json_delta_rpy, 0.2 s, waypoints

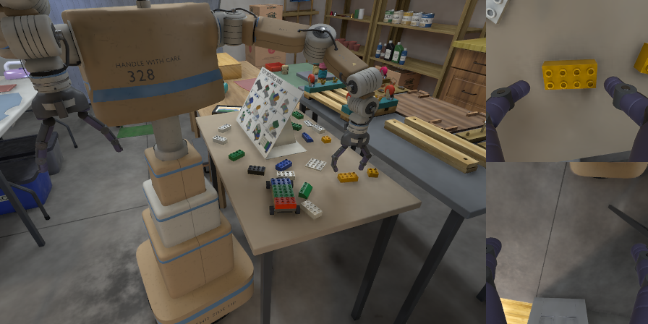R 319 -259 307, 0 0 -100, 0 100 0, 126, tips 0 -74 146, 0 74 147. L 421 509 52, -1 -1 -100, 42 91 -1, 74, tips 0 46 146, 0 -45 146. Base. Camera 934 -205 604, -73 41 -54, 50 86 -3

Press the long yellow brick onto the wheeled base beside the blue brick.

{"right": {"position": {"x": -0.2, "y": -0.1, "z": -0.1}, "index": {"index_x": 0.0, "index_y": -0.1, "index_z": 0.0}}, "left": {"position": {"x": 1.5, "y": 2.2, "z": -10.0}, "rotation": {"roll": 0.4, "pitch": -0.2, "yaw": 0.1}, "thumb": {"thumb_x": 0.0, "thumb_y": -0.1, "thumb_z": 0.0}, "index": {"index_x": 0.0, "index_y": 0.2, "index_z": 0.0}}, "base": {"forward": -0.2, "left": 0.0, "turn_left": 0.0}}
